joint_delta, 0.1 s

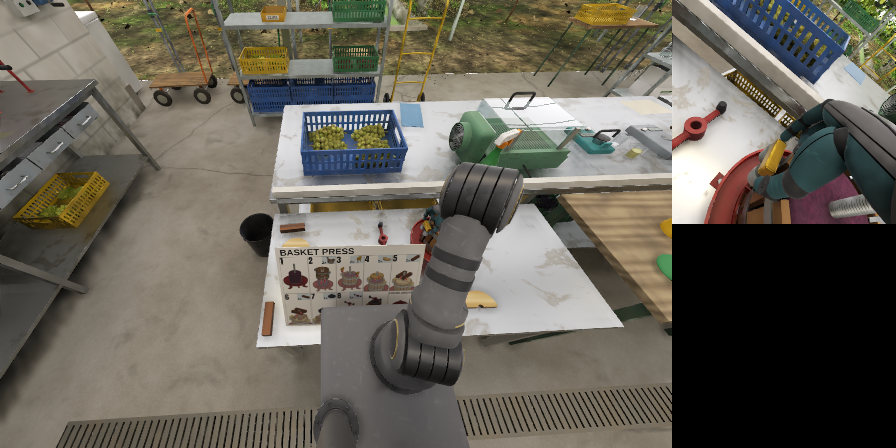R joints 13 33 -30 113 82 47 -102, 447 -184 170, -1 20 -98, 100 7 0, 32, tips 13 9 104, 13 70 105, 5 37 62. Torso joints 585. Base. Camera 12 155 807, 58 -2 -82, -4 -100 0

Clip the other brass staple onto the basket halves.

R495492494501492502509499t500500500i500500500m500500500
